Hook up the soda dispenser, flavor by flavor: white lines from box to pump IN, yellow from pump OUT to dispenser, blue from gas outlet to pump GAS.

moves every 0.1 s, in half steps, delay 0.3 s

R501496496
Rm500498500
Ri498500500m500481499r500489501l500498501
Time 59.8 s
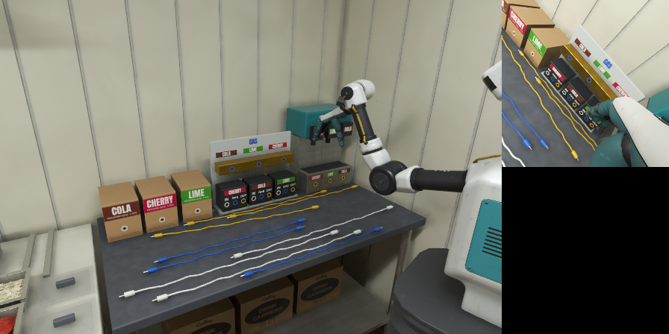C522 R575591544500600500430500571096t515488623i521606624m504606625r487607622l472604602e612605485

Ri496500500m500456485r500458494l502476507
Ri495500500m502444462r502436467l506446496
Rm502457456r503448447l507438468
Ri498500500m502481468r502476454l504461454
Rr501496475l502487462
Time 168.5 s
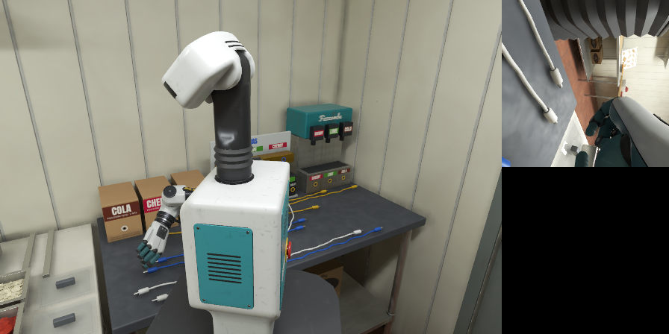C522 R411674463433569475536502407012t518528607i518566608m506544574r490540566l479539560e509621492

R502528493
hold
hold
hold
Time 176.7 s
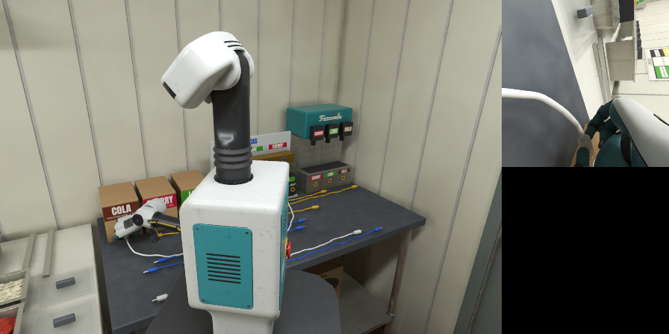C522 R375687524471576558411500455004t518533606i518559608m506545562r490543556l478542551e477645468

R495494506
R498494507
R498494507
R498494507
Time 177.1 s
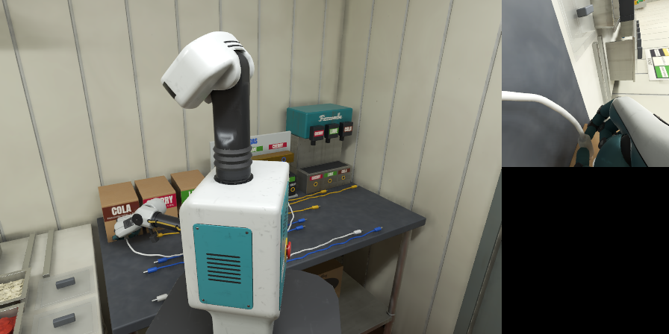C522 R374687525471576558411500455004t518533606i518559608m506545562r490543556l478542551e477645468

R498496507
R496496508
R496494508
R496494508
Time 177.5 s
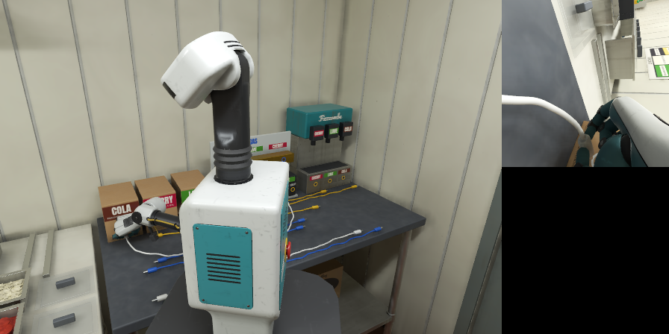C522 R374687527471576558411500455004t518533606i518559608m506545562r490543556l478542551e475644468

R497494505
R497494505
R497490505
R497486505t499508497i502491495
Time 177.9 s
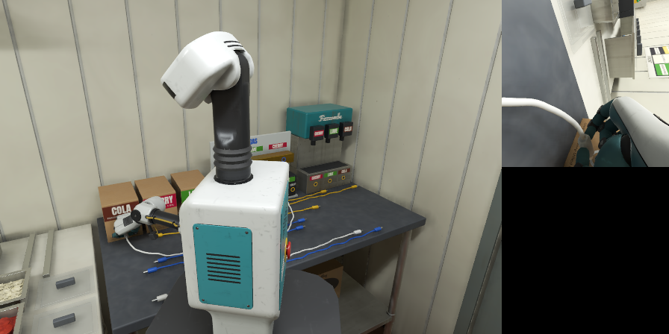C522 R373687529471576558411500455004t518533606i518559608m506545562r490543556l478542551e473643469

R498482507t499510496i502489494
R501498497500500500500t499512494i503487492
R501502497t500513493
Ri502487492
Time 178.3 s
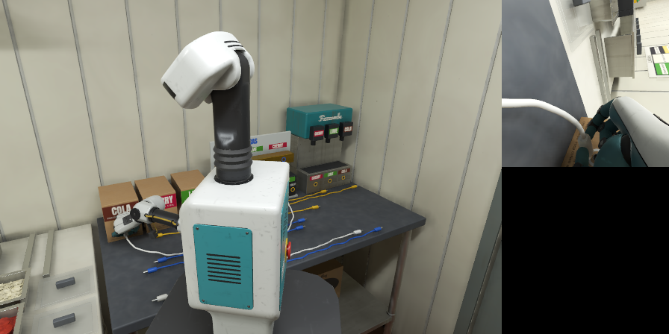C522 R372686529471576558411500455004t519533606i518559608m506545562r490543556l478542551e472642469

hold
hold
hold
Rt501511495i498488493
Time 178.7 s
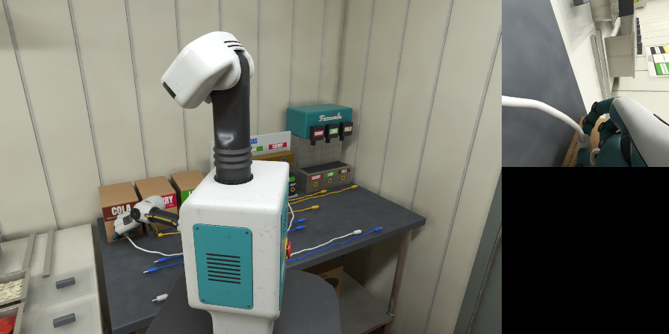C522 R372687530471576558411500455004t518533606i523559608m506545562r490543556l478542551e472642469

Rt501506497i498492495
R504494492t501507497
R514494477t501509495i502489494
R520496464t500507497i501492496
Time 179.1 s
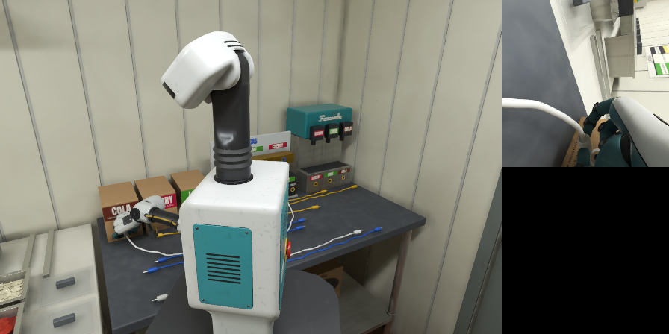C522 R372687529471576558411500455004t518533606i520559608m506545562r490543556l478542551e472642469

R516498472
hold
hold
hold
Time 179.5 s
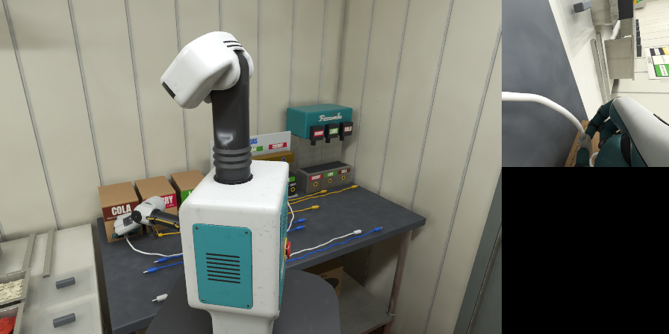C522 R374686526471576558411500455004t518533606i518559608m506545562r490543556l478542551e476644468

hold
R500496500
R499498503
R498498507
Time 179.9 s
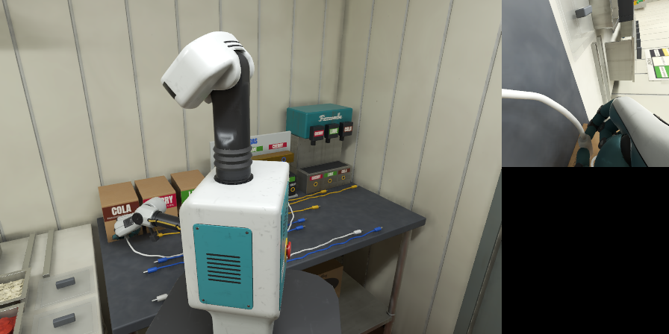C522 R375686525471576558411500455004t518533607i518559608m506545562r490543556l478542551e477645468

R496498508
R496498508
R498500507
R498500507
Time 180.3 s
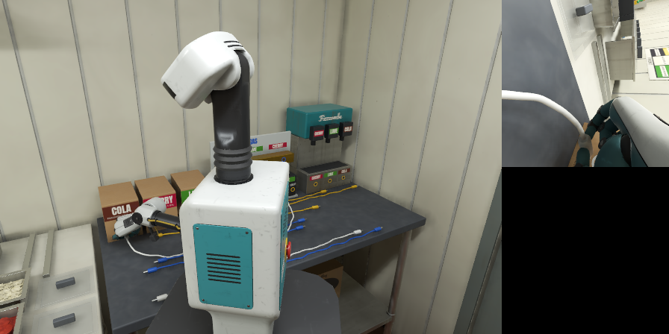C522 R374687526471576558411500455005t518533607i518559608m506545562r490543556l478542551e476645468

R498498507
R496496508
R496496508
R498494507
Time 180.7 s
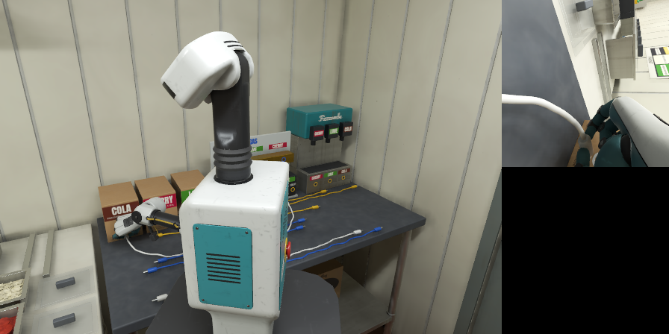C522 R373688528471576558411500455005t518533607i518559608m506545562r490543556l478542551e474644469

R497492505
R497488505i502491495
R495484506t500510495i502490494
R496484508t500512494i502488493
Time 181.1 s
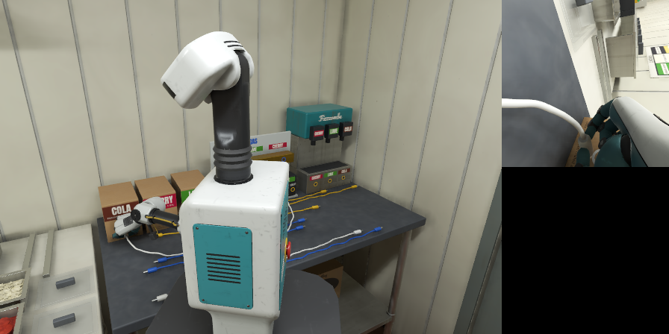C522 R372688529471576558411500455005t518533607i518559608m506545562r490543556l478542551e472643469

R502500499t500513493i503487492
hold
hold
Rt501513494
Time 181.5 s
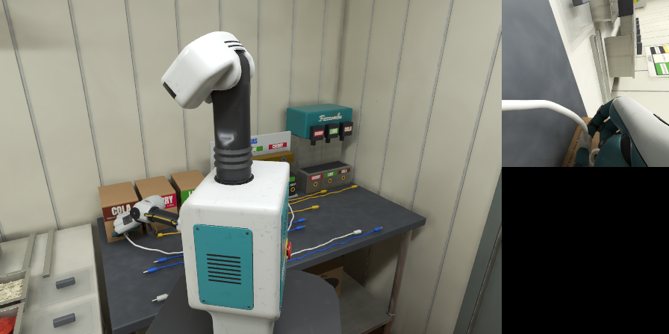C522 R372686530471576558411500455005t519533606i518559607m506545562r490543556l478542551e471642469

hold
hold
R501496497t504507497i494491495
R505498494t504506497i494492495
